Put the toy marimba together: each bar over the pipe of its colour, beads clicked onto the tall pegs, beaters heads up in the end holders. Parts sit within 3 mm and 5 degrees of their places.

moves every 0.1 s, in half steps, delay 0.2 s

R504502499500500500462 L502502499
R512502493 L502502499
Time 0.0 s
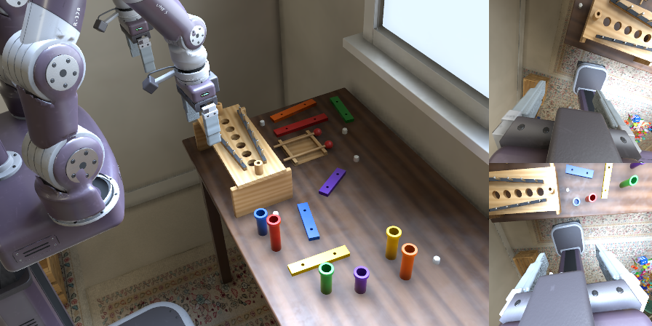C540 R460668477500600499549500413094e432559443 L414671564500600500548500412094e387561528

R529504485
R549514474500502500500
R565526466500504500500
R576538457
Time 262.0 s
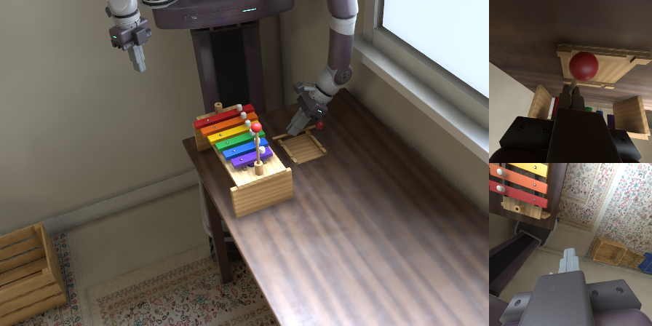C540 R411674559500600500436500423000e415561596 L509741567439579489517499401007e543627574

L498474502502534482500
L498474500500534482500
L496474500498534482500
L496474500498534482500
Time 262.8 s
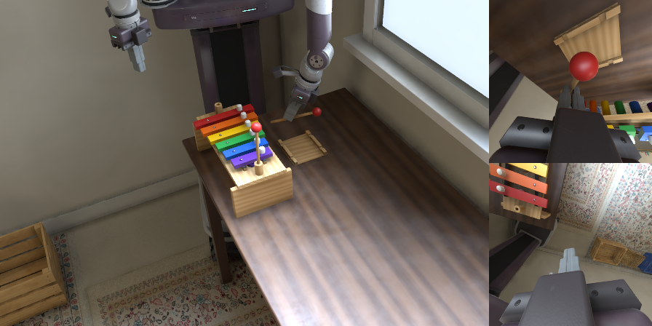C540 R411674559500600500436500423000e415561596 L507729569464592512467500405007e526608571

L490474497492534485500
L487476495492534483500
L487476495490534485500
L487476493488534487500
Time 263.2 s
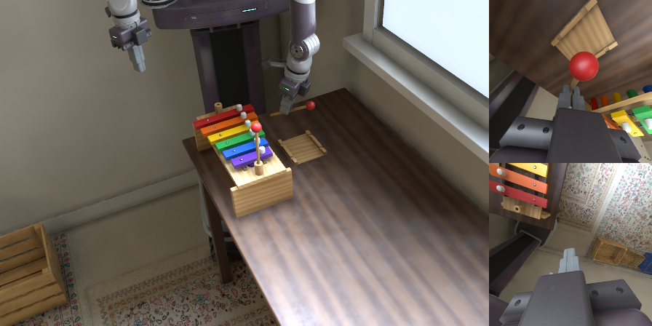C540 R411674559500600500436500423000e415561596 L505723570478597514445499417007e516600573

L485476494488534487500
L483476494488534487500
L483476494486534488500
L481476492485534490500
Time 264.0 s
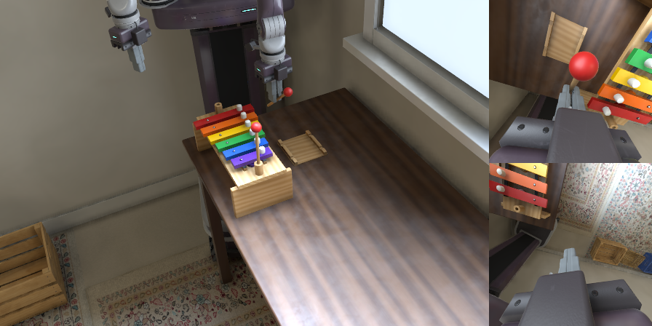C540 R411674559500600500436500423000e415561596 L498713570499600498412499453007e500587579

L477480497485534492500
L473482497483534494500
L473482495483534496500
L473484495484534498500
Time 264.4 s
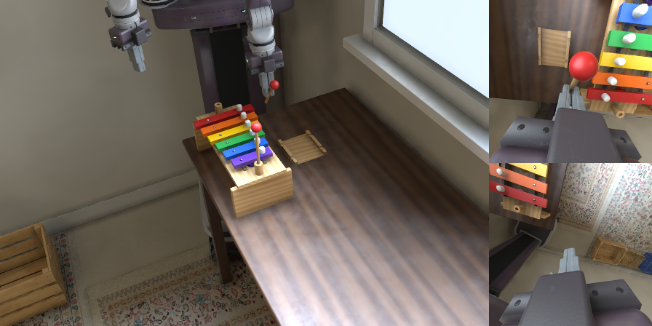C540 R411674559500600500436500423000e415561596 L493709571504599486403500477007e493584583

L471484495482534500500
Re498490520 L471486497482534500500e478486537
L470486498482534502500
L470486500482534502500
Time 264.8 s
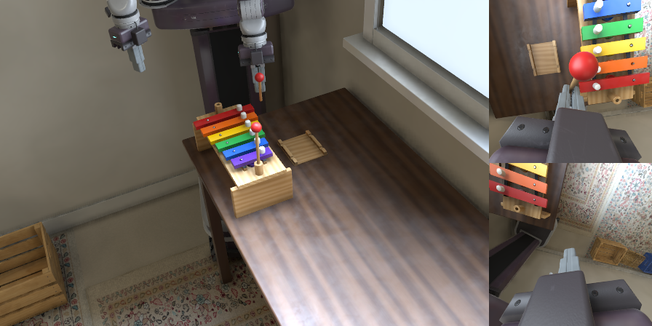C540 R411674559500600500436500423000e415561596 L487705570500596472400500501007e489581588

Re498490518 L468488500482534504500e485492530
L468488498483534506500
L468488498483534506500
Re498490520 L468490500483534506500e490498521
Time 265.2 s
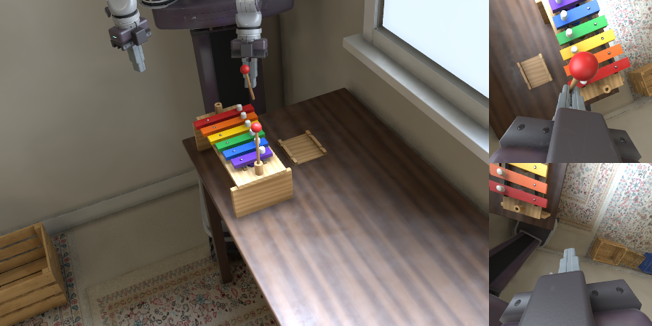C540 R411674559500600500436500423000e415560595 L480702571490592461403500526007e487580592

L466490500483534508500e492502519
L464490502485534510500e493502513
L464490502485534512500e497504508
Re499492524 L464492502485534512500e500508504
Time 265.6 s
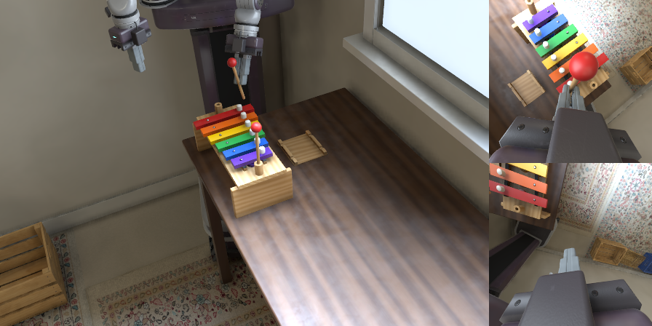C540 R411674559500600500436500423000e415561596 L473699571475585454413501548007e487581594

L464494502486534514500
L464494502488534514500
L468498504489530513500
L474502503491524511500
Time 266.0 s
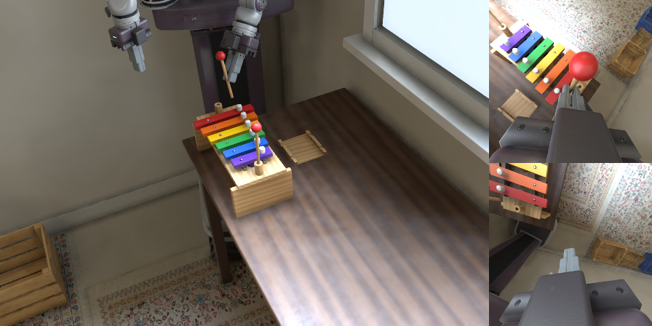C540 R411674559500600500436500423000e415561596 L465696573457577454427500568007e489584592

L482504500493518509500
L490508499497512506500
L498514498498506502500
L500516496
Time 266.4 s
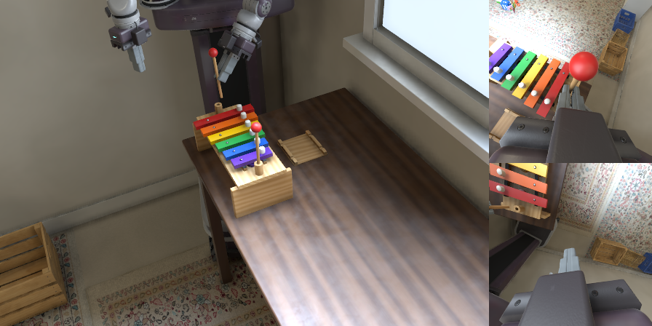C540 R411674559500600500436500423000e415561596 L460696574445571457439500579007e490588589

L502514498
L502512498
hold
hold
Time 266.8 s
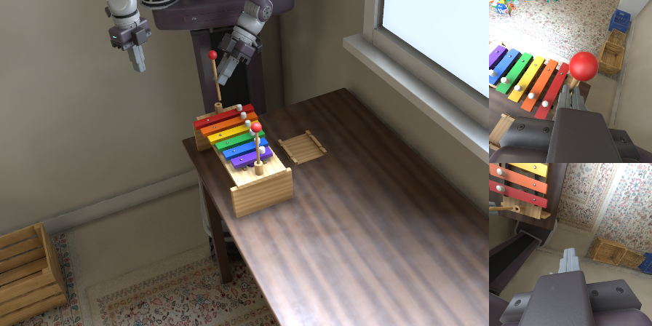C540 R411674559500600500436500423000e415561596 L459699574444571458441501580007e490590587

hold
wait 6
L504502498
hold
hold
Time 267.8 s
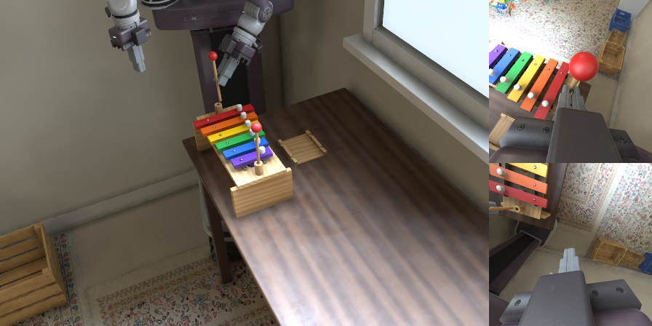C540 R411674559500600500436500423000e415561596 L459699574444571458440501580007e490590587

hold
L496510498
L490516497
L489516495
L493512495
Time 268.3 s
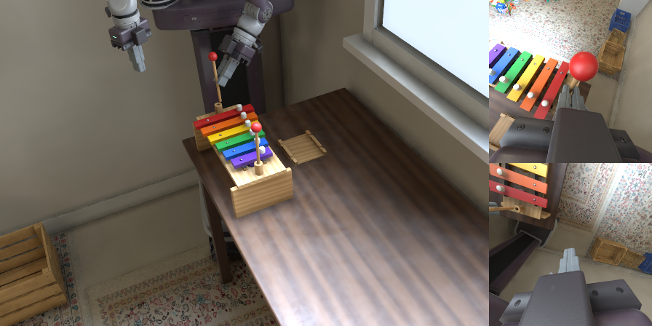C540 R411674559500600500436500423000e415561596 L458700574444571458440501580007e488592587

L497508494
L499508494
L501510494
L502512496
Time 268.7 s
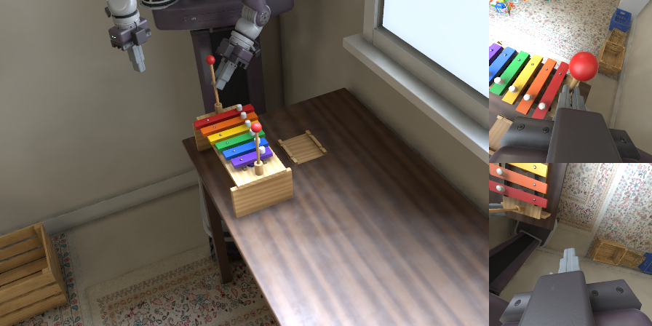C540 R411674559500600500436500423000e415561596 L457702573444571458440501580007e487593586

hold
hold
hold
L502512498
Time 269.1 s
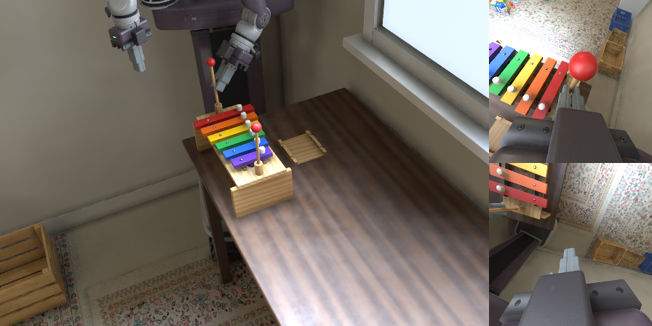C540 R411674559500600500436500423000e415561596 L457703573444571458440500580007e487595586

L502522498
L504530498
L504532498
L502526498
L502518498
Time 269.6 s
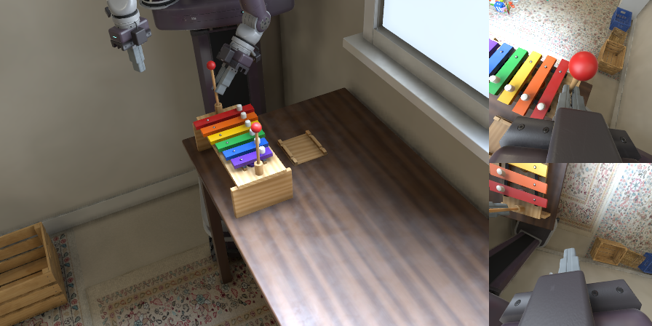C540 R411674559500600500436500423000e415561596 L457707573444571458441500580007e486600583

L502510498
L502506498
hold
hold
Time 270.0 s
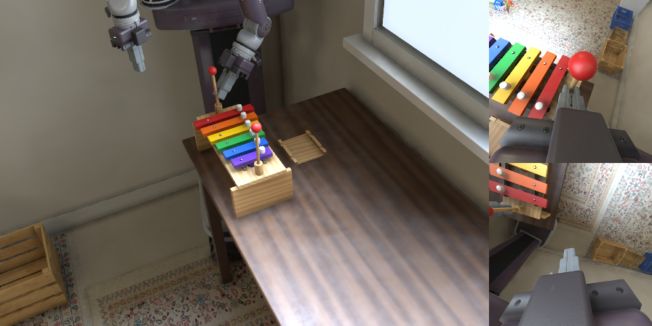C540 R411674559500600500436500423000e415561596 L457710573444571458440500580007e486602583

L502502498500500500523
hold
hold
hold
L502502498
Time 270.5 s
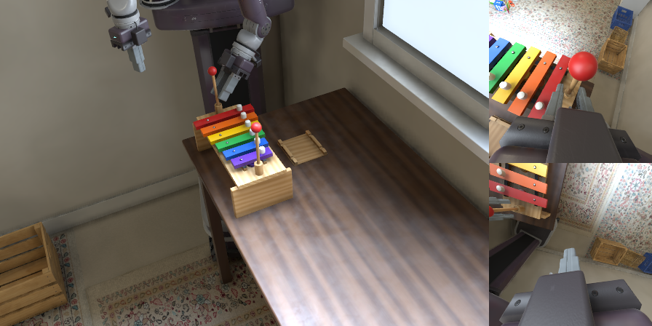C540 R411674559500600500436500423000e415561596 L457710574444571458440501580030e486602583

L508494501
L515486508
L526472517
L531462521502502500500
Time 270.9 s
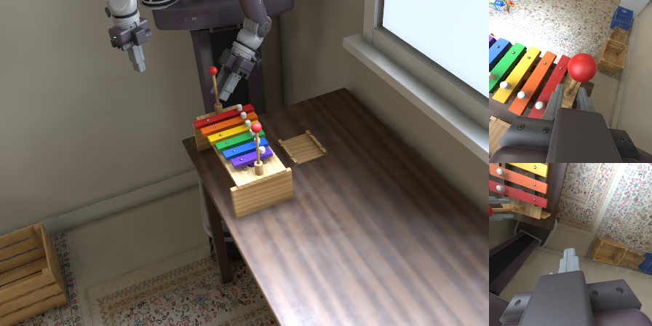C540 R411674559500600500436500423000e415561596 L458709574444571458440501580030e487601583

L524456515506508497500
L511456509507516493500
L505450507509522489500
L505444507511526487500
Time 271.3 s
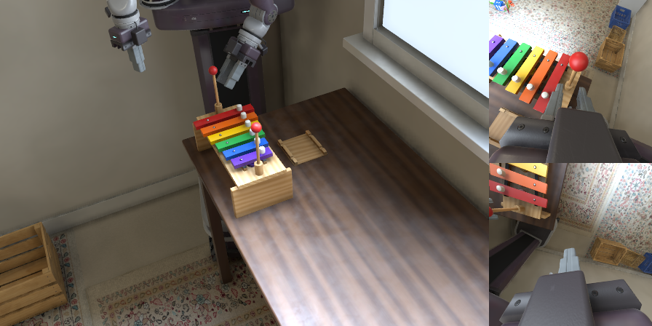C540 R411674559500600500436500423000e415561596 L463700578443573461443500582030e494589587

L509440509511528487500e525406574
L511442509508528485500e526416580
L511450507507524487500e519432574
L510462503507518489500e514448563
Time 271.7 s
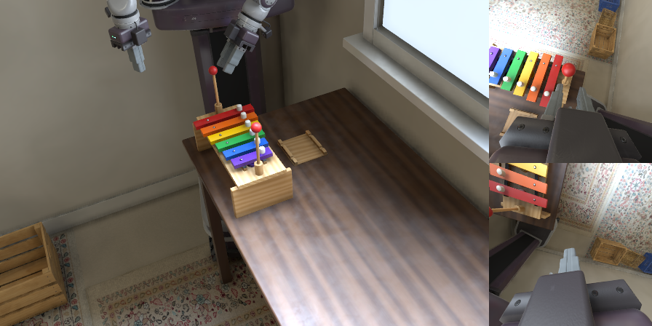C540 R411674559500600500436500423000e415561596 L465688580445580476459500591030e500572598

L510476501505512491500e510464549
L508484497501508494500e507476539
L504494498502506498500e504484530
Le501490522
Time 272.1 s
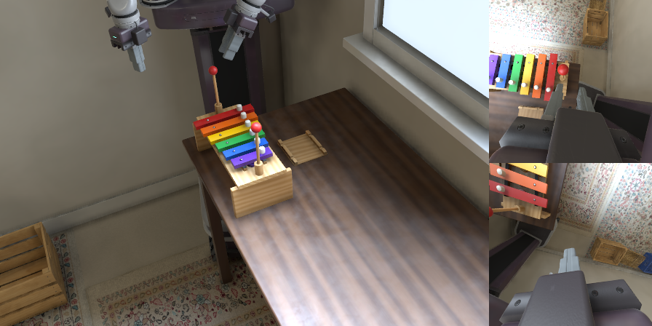C540 R411674559500600500436500423000e415560595 L467680582450585484470500595030e502565606

L502502496
hold
hold
hold
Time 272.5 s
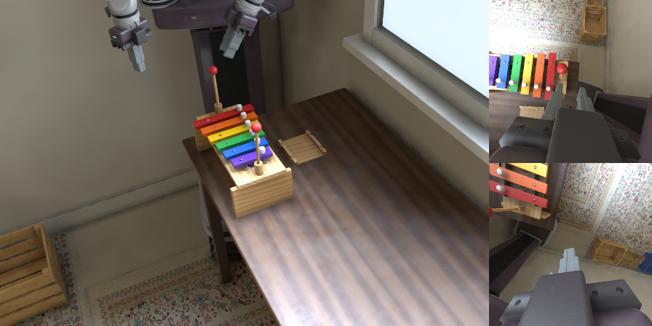C540 R411674559500600500436500423000e415560595 L467680582450585485472500596030e503565606

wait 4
R502502498500500500540 L506484497500500500530
R502502498500500500540 L510466499e515466559
R502502498500500500540 L516454502e521460576
R502502498500500500520 L519450504e524462582
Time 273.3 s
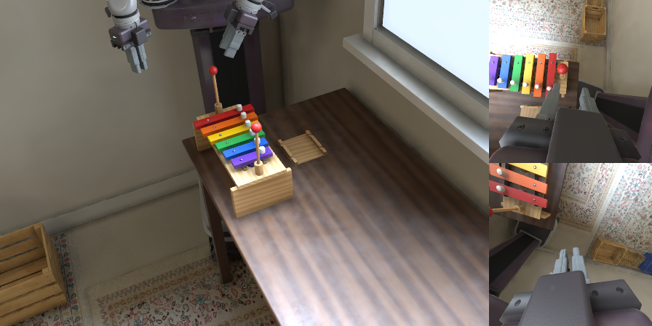C540 R411674559500600500436500423040e415560596 L468676582450585485472500596060e504563609

L516456502e519466574
L512466501e516474565
L506482497502502500500e510484547
Le504490534
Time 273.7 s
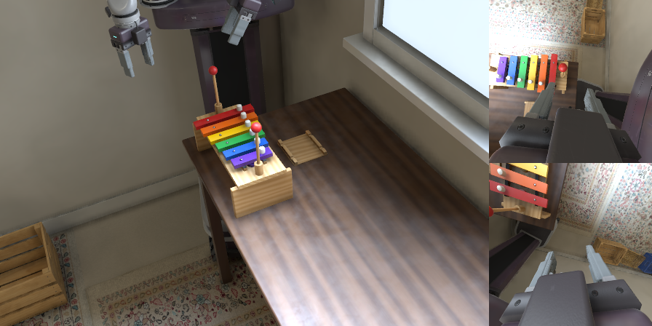C540 R411674560501600500436500423060e415560595 L471667583450585484471501596060e508558620

L502502496
hold
hold
hold
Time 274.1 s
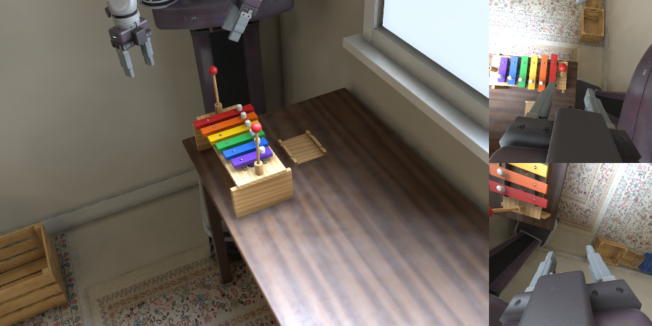C540 R411674559501600500436500423060e415561596 L471666583450585485472500596060e508557621

R502502496
hold
hold
hold
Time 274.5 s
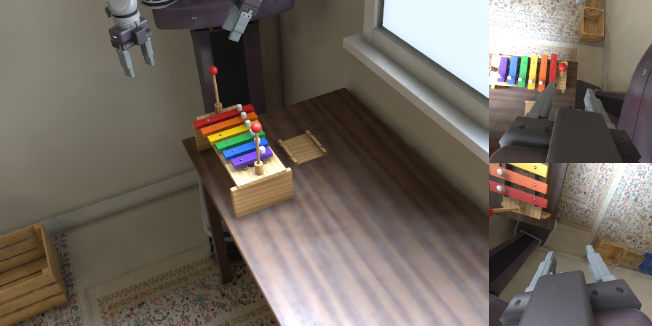C540 R411674559500600500436500423060e415561596 L471666583450585485472500596060e508557621

hold
hold
hold
hold
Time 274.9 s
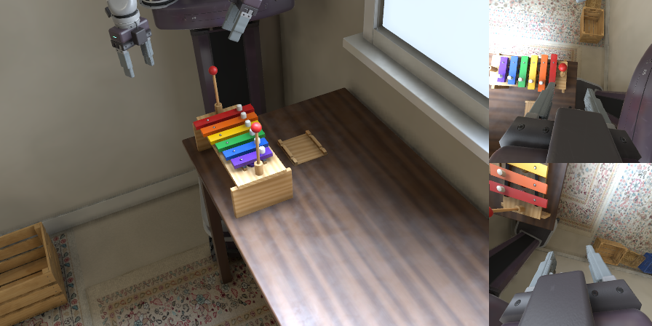C540 R411674559500600500436500423060e415561596 L471666583450585485472500596060e508557621

done
